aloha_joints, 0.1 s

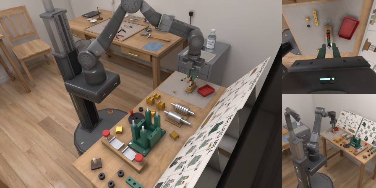R joints -21 51 60 0 69 -60, 663 160 102, 0 -1 -100, 99 -15 0, 22. Torso joints 413. Base. Camera 900 -751 753, -42 64 -64, 87 49 -7
[-0.365, 0.885, 1.053, -0.006, 1.204, -1.050, 0.20, 0.413, 0.000, 0.000, 0.000]

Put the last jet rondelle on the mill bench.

[-0.362, 0.884, 1.053, 0.000, 1.201, -1.056, 0.00, 0.413, 0.000, 0.000, 0.000]
